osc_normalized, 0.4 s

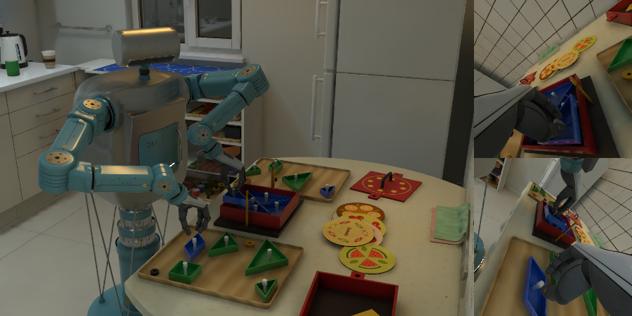R 446 -189 839, 0 -1 -100, 32 95 -1, 20, tips 15 29 124, 24 65 125, 7 65 125. L 416 61 875, 1 2 -100, -74 -67 -2, 4, tips 15 -36 124, 24 -55 125, 6 -56 126. Base. Camera 1395 -1309 1614, -54 77 -35, 82 57 -1

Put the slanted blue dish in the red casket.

[0.006, -0.001, -0.038, 0.000, 0.000, 0.000, 0.56, 0.000, 0.000, 0.000, 0.000, 0.000, 0.000, 0.000, 0.000, 0.000, 0.001, 0.011, -0.021, 0.028, -0.004, -0.014, 1.00, 0.000, 0.000, 0.000, 0.000, 0.000, 0.000, 0.000, 0.000, 0.000, 0.000, 0.000, 0.000]
